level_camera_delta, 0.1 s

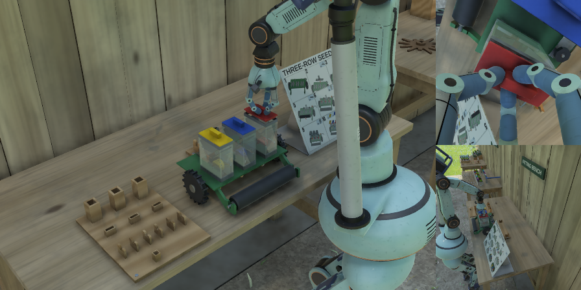R 108 831 1465, -1 100 2, -64 -2 77, 12, tips 0 -13 145, 12 7 146, -13 7 146. Base. Camera 1054, -2 55 84, 100 4 0

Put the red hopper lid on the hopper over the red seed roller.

R500508500500500500488t500507496i488495494m512494493
